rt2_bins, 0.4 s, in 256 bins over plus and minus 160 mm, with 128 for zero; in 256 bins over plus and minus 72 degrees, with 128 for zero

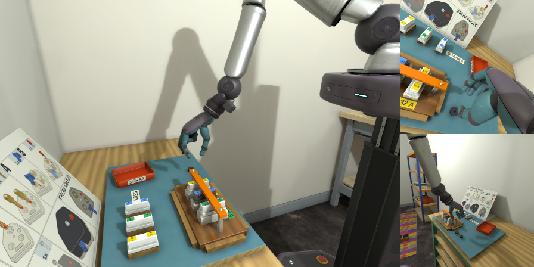R 531 -101 887, 0 0 -100, 100 8 0, 28, tips 15 25 124, 24 68 125, 6 68 125, -10 41 64, -22 40 57. Camera 566 554 1180, -8 -94 -33, -100 8 -1

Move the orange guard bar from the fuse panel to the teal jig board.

0 119 203 128 128 128 138 178 128 128 128 128 128 128 128 128 128 128 128 129 128 128 129
